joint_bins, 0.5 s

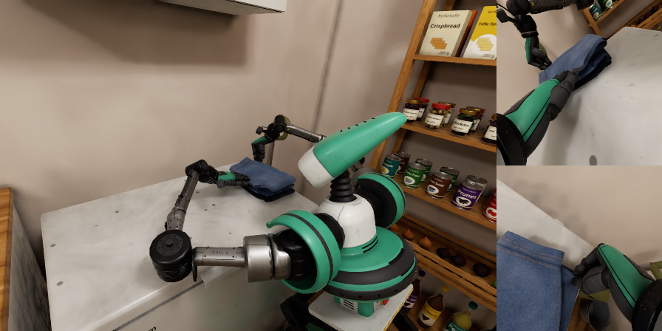R joints 125 42 -83 91 -100 83 -129, 644 -136 926, -11 8 -99, 99 1 -11, 0, tips 15 33 125, 21 48 125, 4 47 126, -12 47 122, -28 49 110. L joints 103 58 -71 103 124 -63 -46, 539 96 867, 3 -27 -96, -8 96 -27, 30, tips 56 -104 74, 27 -143 97, 4 -153 102, -18 -145 97, -39 -121 88. Torso joints 82. Base. Camera -137 620 1420, 67 -60 -44, -64 -77 8

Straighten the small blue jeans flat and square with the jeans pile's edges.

128 125 128 121 128 127 124 0 128 128 128 128 128 128 128 128 128 128 128 128 128 128 128 128 128 128 128 128 128 128 69 128 128 128 128 128 128 128 128 128 128 128 128 128 128 128 128 128 128 128
